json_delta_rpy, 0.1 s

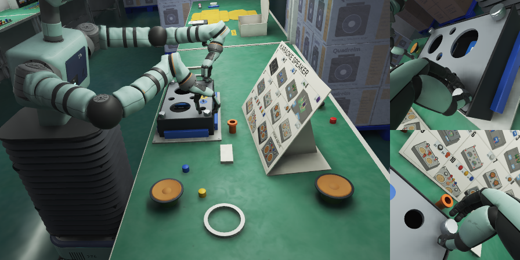R 616 -134 97, 0 0 -100, 100 -7 0, 34, tips 12 16 104, 18 63 105, 4 62 105. L 617 143 95, 1 -1 -100, 46 89 0, 11, tips 22 -28 103, 20 -51 105, 3 -52 104. Base. Camera 672 -1042 612, -10 83 -54, 99 5 -9

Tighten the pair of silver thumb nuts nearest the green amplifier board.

{"left": {"grip": 0.00}}
